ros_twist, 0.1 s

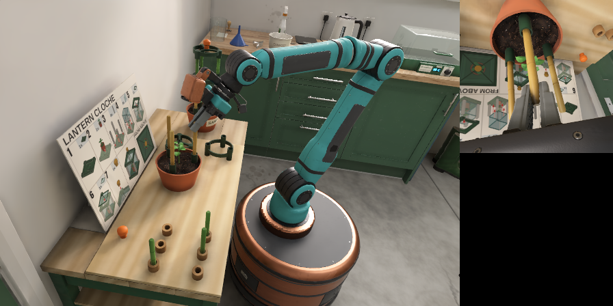R 461 258 222, 53 34 -77, -54 84 0, 10. Camera 282 994 675, 7 -81 -58, -98 -15 10

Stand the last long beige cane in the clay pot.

twist: {linear: {x: 0.000, y: -0.004, z: -0.001}, angular: {x: 0.00, y: 0.00, z: 0.00}}
gripper: {position: 0.032}
